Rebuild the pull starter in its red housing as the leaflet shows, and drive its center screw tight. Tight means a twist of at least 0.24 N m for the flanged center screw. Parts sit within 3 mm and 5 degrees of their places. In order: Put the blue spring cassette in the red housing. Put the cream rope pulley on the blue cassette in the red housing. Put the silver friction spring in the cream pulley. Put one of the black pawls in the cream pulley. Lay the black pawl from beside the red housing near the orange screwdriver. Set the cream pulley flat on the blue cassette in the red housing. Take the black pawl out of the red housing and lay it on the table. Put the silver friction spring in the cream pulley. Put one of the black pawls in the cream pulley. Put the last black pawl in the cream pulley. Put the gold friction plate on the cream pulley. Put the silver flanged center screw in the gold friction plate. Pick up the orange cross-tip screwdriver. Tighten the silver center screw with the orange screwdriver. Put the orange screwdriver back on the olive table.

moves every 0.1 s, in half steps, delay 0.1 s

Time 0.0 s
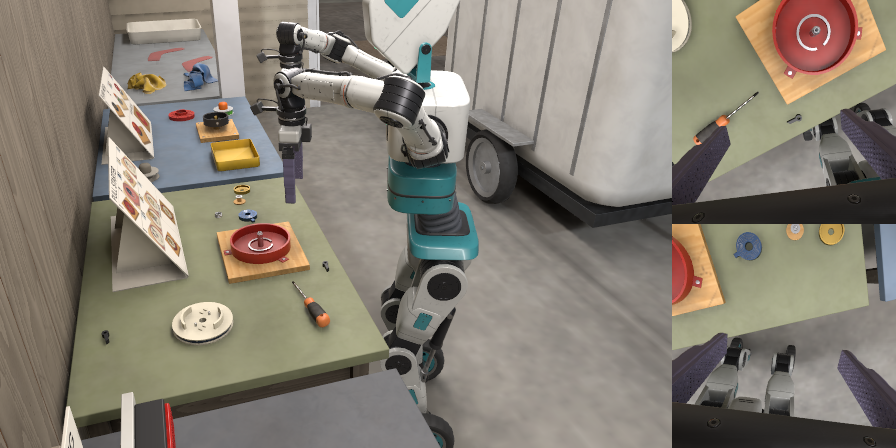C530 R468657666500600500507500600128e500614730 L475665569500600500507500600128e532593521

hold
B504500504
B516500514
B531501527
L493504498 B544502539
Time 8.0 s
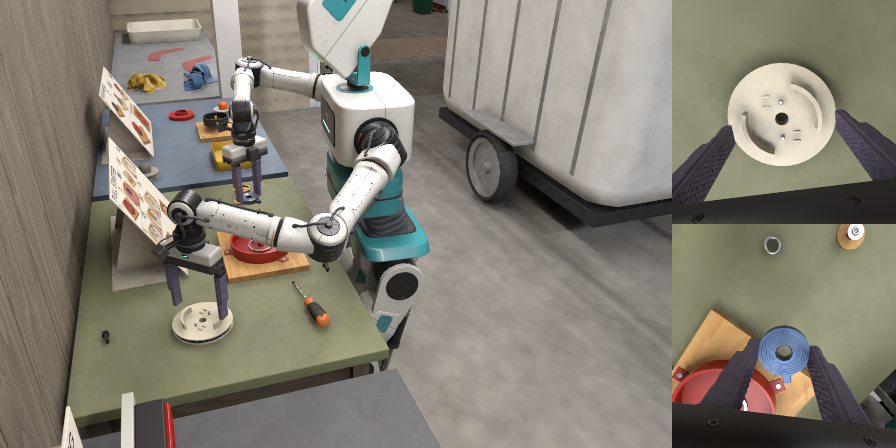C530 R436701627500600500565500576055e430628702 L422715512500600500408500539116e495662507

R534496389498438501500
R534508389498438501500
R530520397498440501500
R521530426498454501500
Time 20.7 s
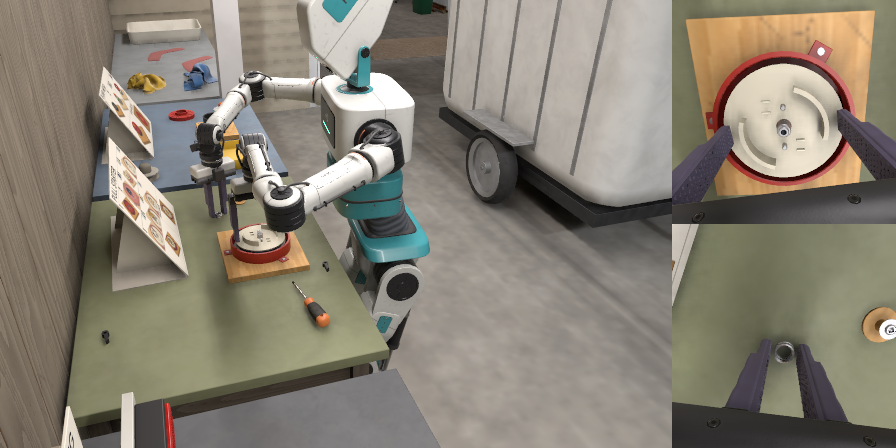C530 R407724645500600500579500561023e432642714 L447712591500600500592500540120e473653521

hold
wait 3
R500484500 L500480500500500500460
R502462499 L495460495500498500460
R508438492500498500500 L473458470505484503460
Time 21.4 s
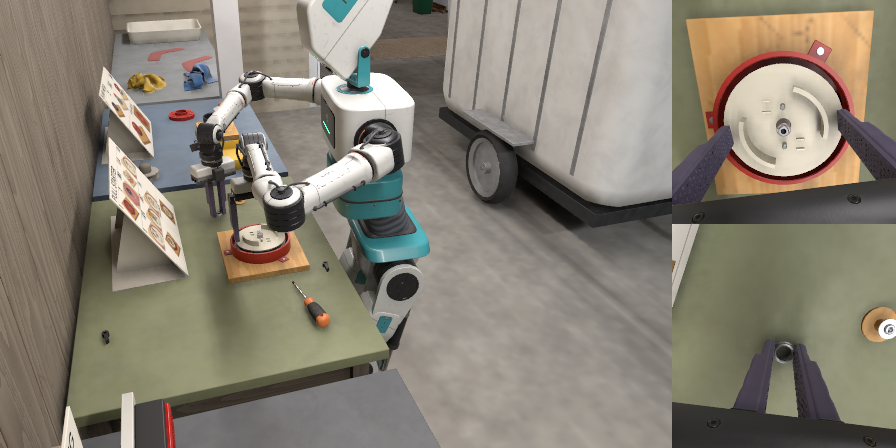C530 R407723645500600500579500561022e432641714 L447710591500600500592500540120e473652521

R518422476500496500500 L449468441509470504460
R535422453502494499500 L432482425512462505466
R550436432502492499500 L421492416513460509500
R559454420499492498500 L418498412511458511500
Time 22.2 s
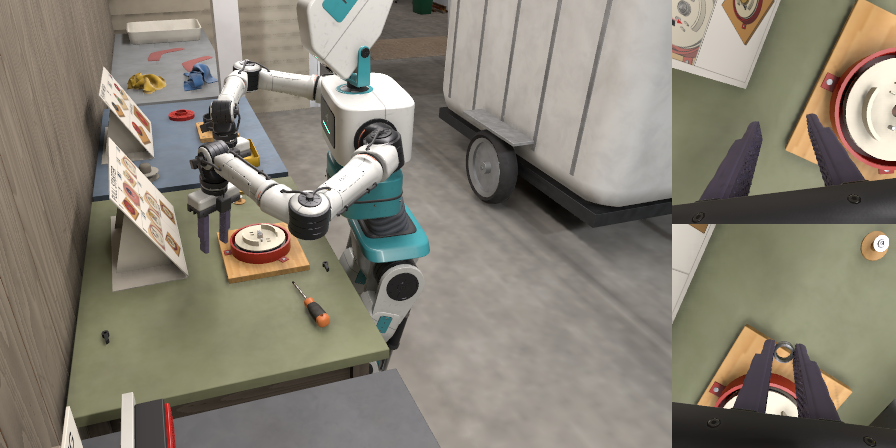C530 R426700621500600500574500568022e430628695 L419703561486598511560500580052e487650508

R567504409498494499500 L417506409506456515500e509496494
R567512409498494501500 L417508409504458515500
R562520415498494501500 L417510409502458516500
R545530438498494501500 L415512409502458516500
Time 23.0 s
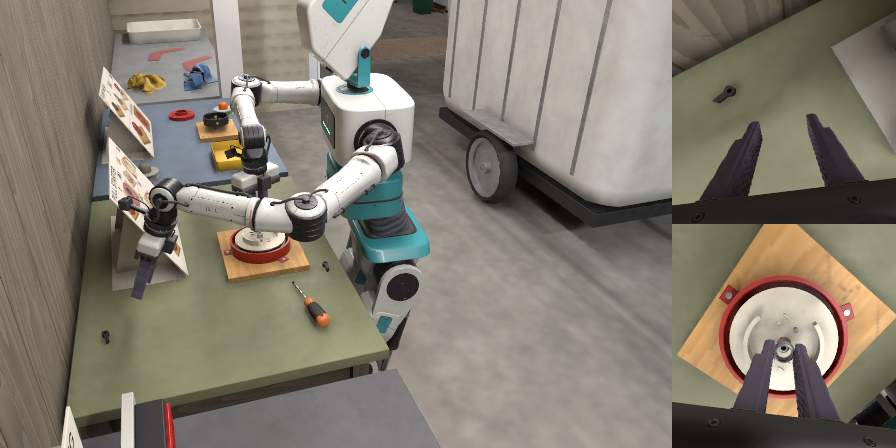C530 R447706591500600500568500573022e434632665 L383707519462592500499500600052e484652511

L427540416496460516500
L449544441495468514500
L471542471494478510500
L487524489497488505500
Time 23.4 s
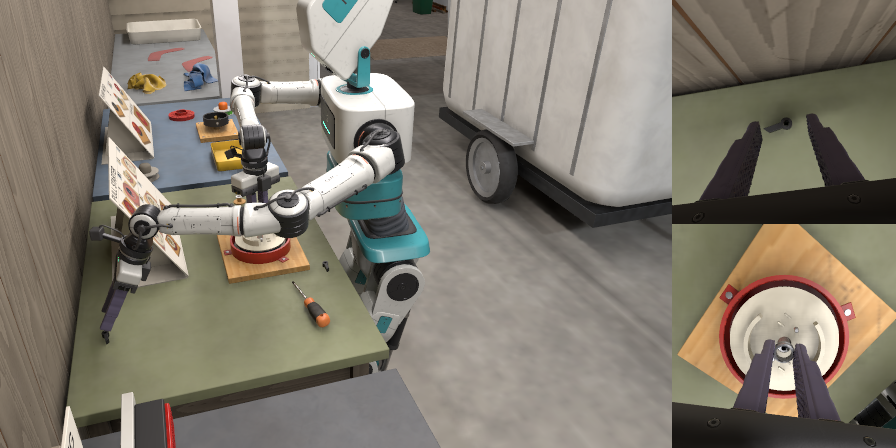C530 R447706591500600500568500573022e434632665 L369716501454588486470499595052e475655520

L494508500499496502500
hold
hold
hold
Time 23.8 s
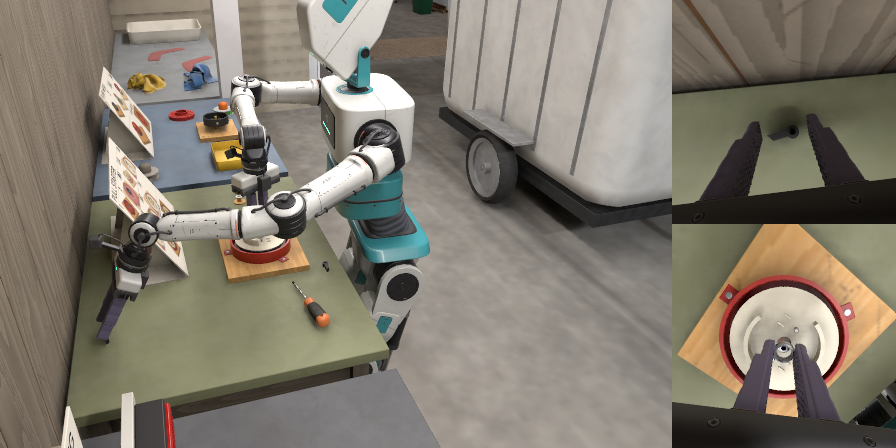C530 R447706591500600500568500573022e434632665 L368719500453587483465500594052e473657522

R500504500
R498506501
R498508501
R500510500
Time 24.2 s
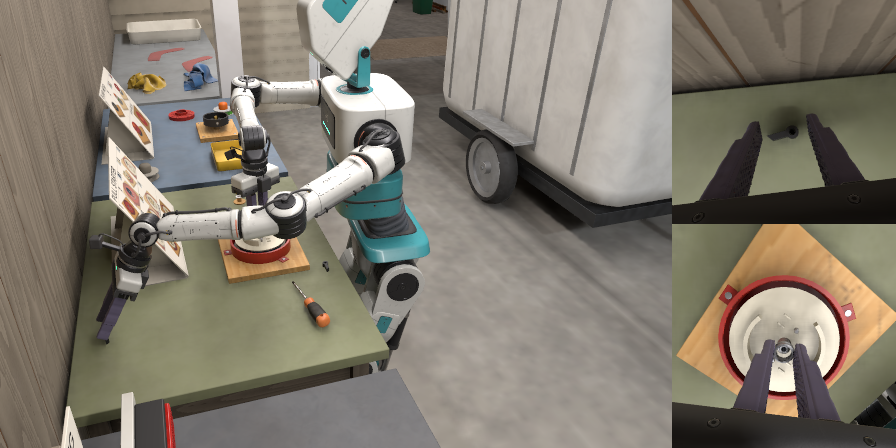C530 R447707591500600500568500573022e433632665 L367719500453587482465500594052e473657521

R500512500500498500500
R500512500
R500512500
R500510500
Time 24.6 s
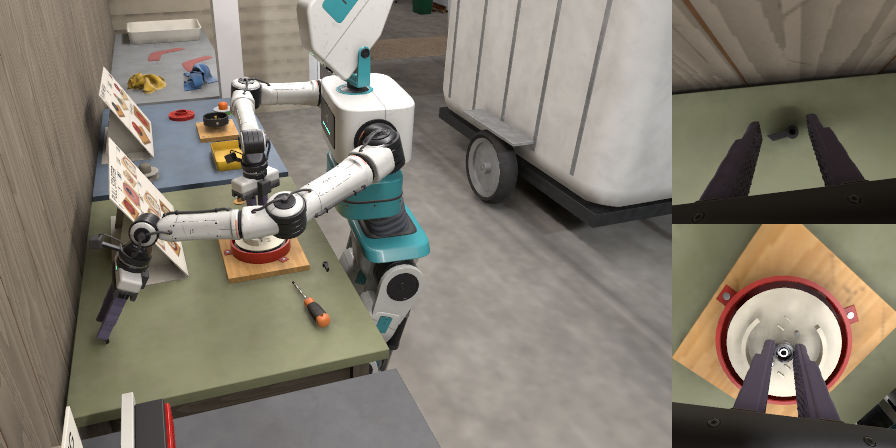C530 R447709591500600500567500574022e433633665 L367719500453587482465500594052e473657521

R500510500
R500510500
R500506500
R500502500
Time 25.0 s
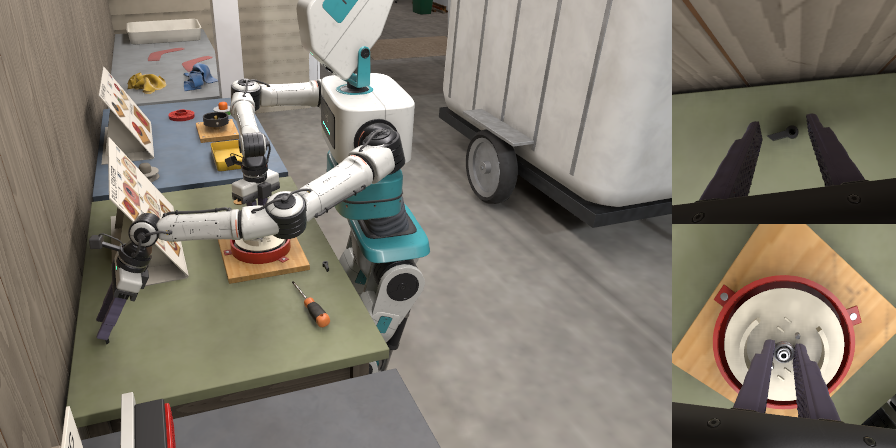C530 R447711591500600500567500574022e433635665 L367719500453587482465500594052e473657521

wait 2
R500502500500500500515 L501512496500498500500
R500502500500500500508 L500524494
L501526496e499502502
L500518500
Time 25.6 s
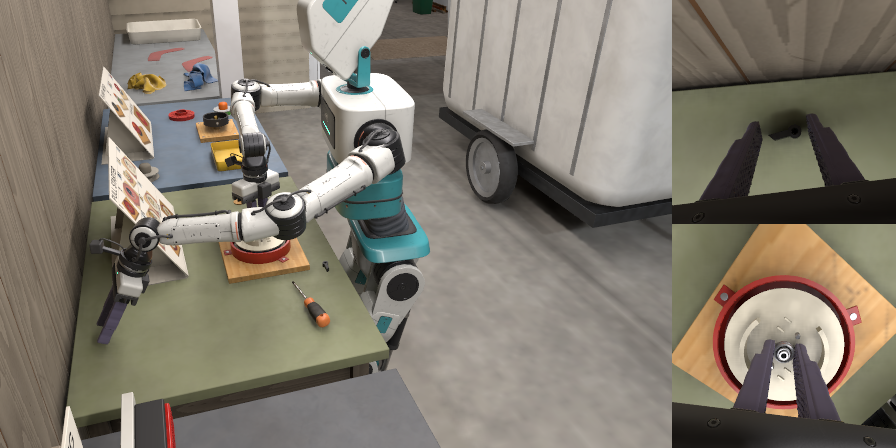C530 R447711591500600500567500574029e433635665 L368722499453587482464500593052e473658522

L499508498
hold
R500500500
L501500502
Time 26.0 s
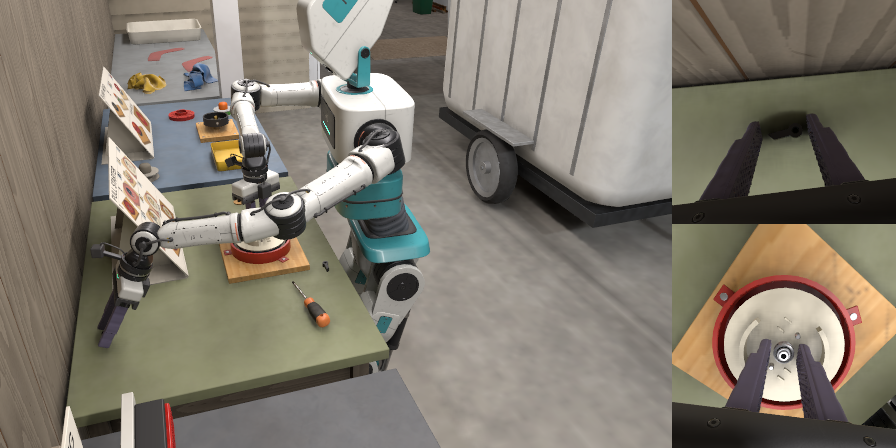C530 R447712591500600500567500574030e433635665 L368724499453587482464500593052e473658522

hold
hold
L500500500500500500476
hold
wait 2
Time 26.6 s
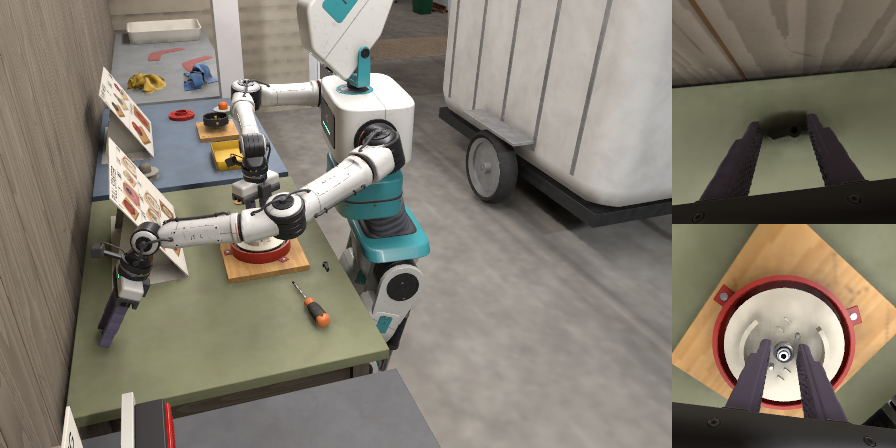C530 R447712591500600500567500574030e433635665 L368724499453587482464500593044e473658522

hold
hold
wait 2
R500484500500500500540 L500482500
R499468504500500500540 L503462503500502500500
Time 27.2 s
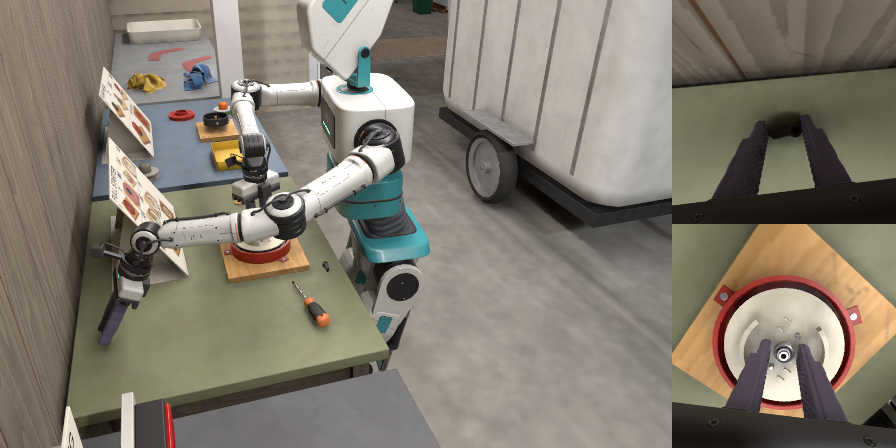C530 R447711591500600500567500574030e433635665 L368724499453587482464500593039e473658522

R495450526500500500540 L513438519500518500500
R489440551500500500534 L528424540500534500500
R482448579 L547430566502544499500
R477466599502498499500 L562446589502548499500
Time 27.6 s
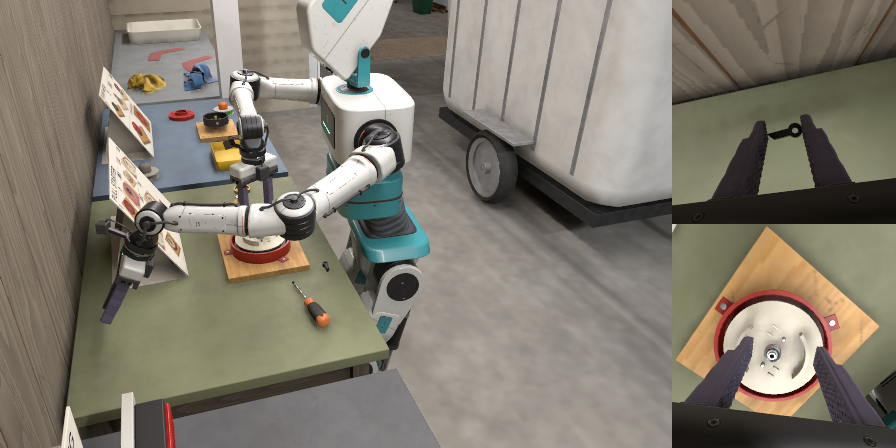C530 R445700599500600499567501574072e432629671 L372709505451586490481501598039e479654515

R476478608501496498500 L570464599501550498500
R474486611 L574476604501552498500
R474490611502498499500 L576480606501552498500e548494472
R474494611 L578486605501550498500e543488476
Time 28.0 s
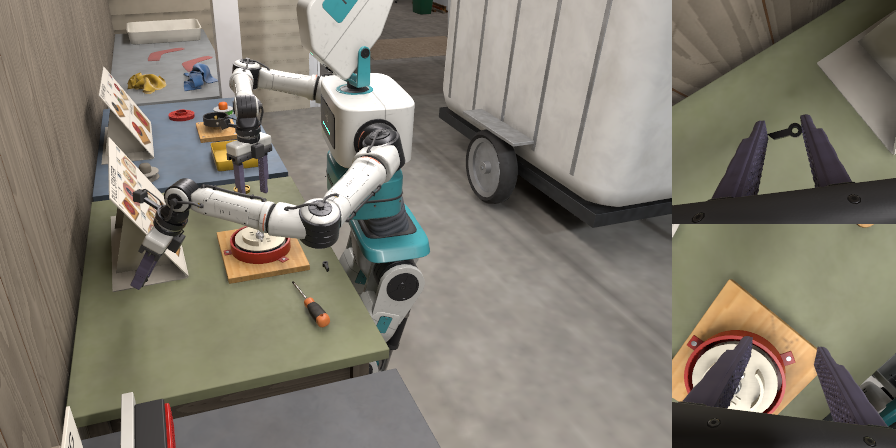C530 R440695623500600499566501575072e430627695 L387702527450586508518501598039e492653506

R475496613502498499500 L578492605501550498500e535496482
R475498613 L579494607501550498500e524504489
R472498611502498499500 L581496607501550498500e519504493
R476500608 L580498605502552499500e515500494
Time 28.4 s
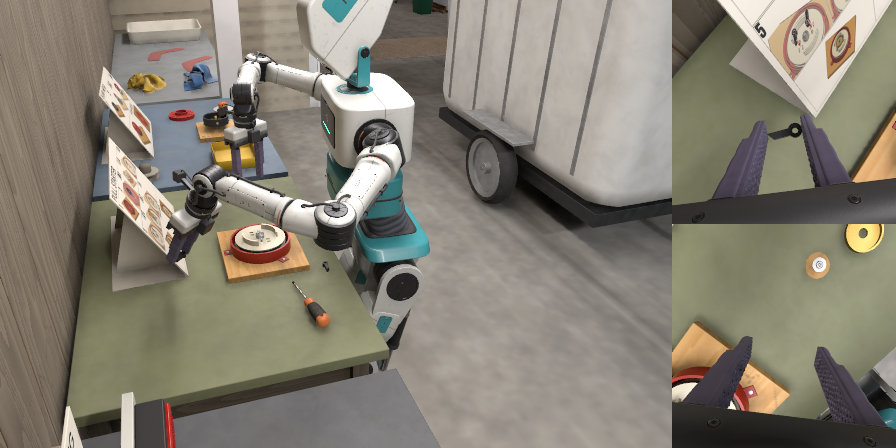C530 R434694648500600499565501576072e436628721 L404699550457587525553501585039e500652502

R482500586502498499500 L580500605502552499500
R487500558 L582504604501550498500
R491500529 L582508604501550498500
L582508602501550498500
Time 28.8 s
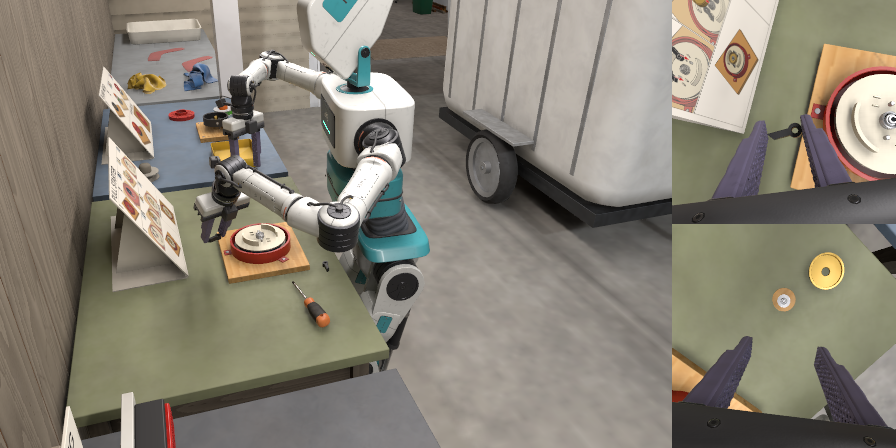C530 R430694664500600499564501577072e445631738 L422700573470587539580501559039e502652501

L581514600501550498500
L578520595502548499500
L559526571502538499500
L536528542499526498500
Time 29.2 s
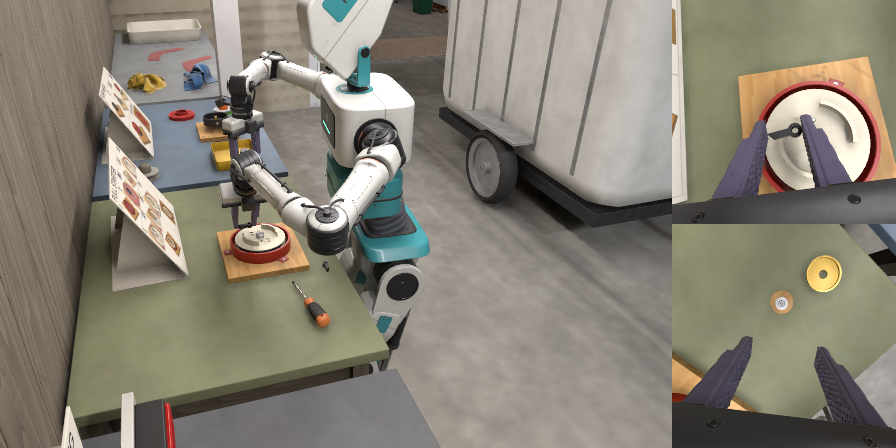C530 R430694665500600500564500577072e446631738 L439703594486587548596501527039e496656504

L518518520499514498500e489502505
hold
hold
hold
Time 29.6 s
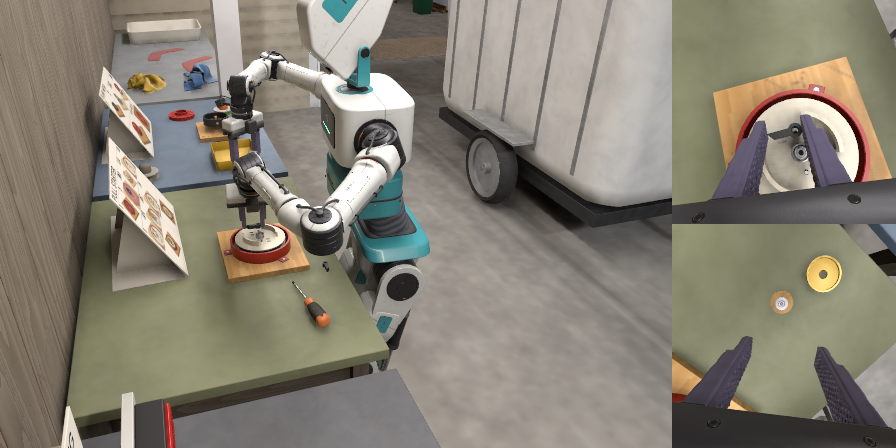C530 R430694665500600500564500577072e446631738 L442706598491587549598500518039e493657506

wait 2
L500502500
L499504498
L499508498
L500510500
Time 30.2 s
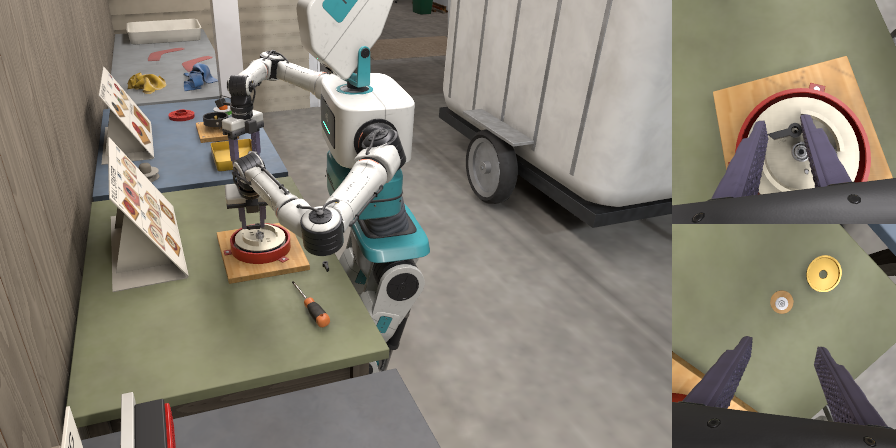C530 R430694665500600500564500577072e446631738 L442707598491587549598500518039e494658506

L500510500
L500510500
L500510500
L500508500
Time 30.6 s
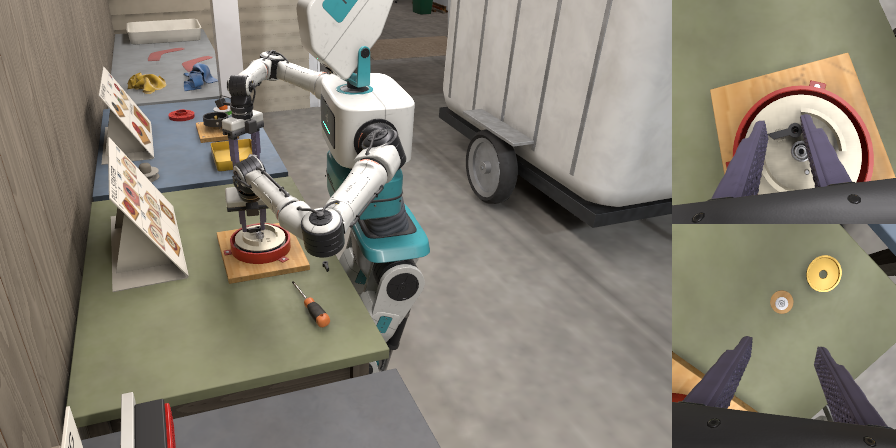C530 R430694665500600500564500577072e446631738 L442709598491587549598500518039e494658506

L500508500
L500510500
L500508500
hold
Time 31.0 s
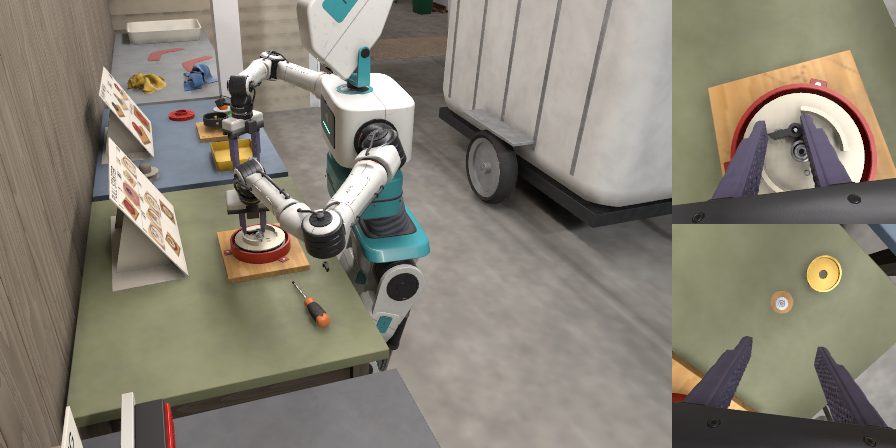C530 R430694665500600500564500577072e446631738 L442711598491587549598500518039e494659506

hold
L500500500
hold
hold
hold
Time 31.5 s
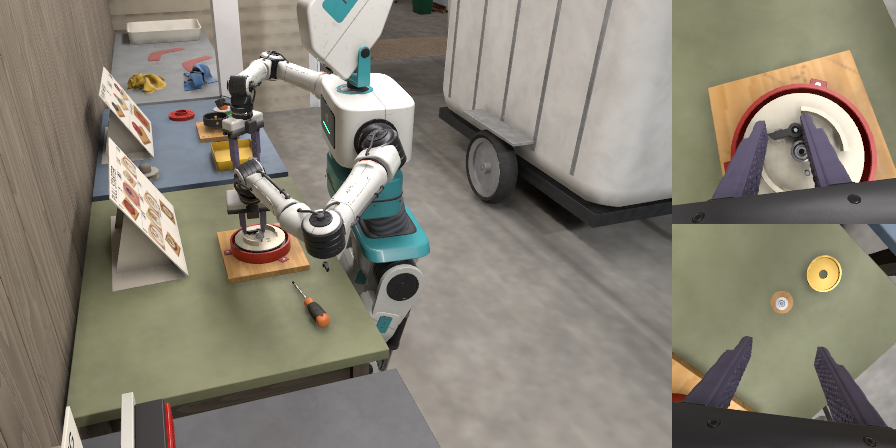C530 R430694665500600500564500577072e446631738 L442711598491587549598500518039e494659506

L500500500500500500523
hold
hold
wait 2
L501500502
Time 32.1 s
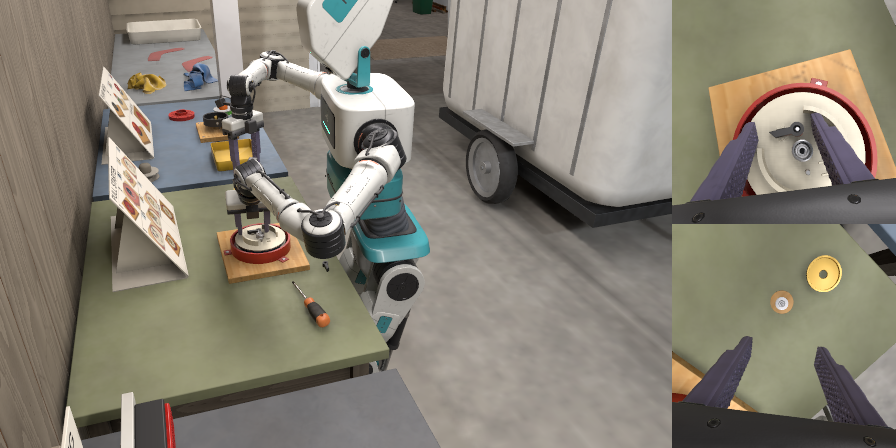C530 R430694665500600500564500577072e446631738 L442711598491587549598500518062e494659506

L501494502
L501478502
L502462501
L503456503
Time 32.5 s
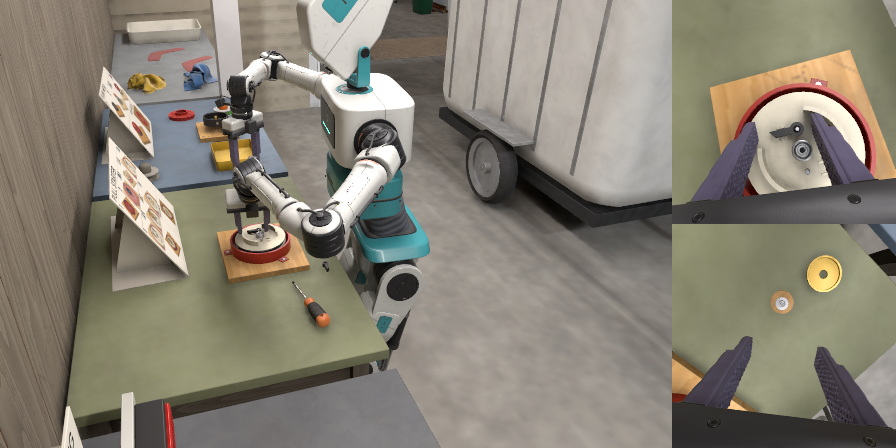C530 R430694665500600500564500577072e446631738 L442709597491587548598500518062e494659506

L501462504502500499500
L502476506
hold
hold
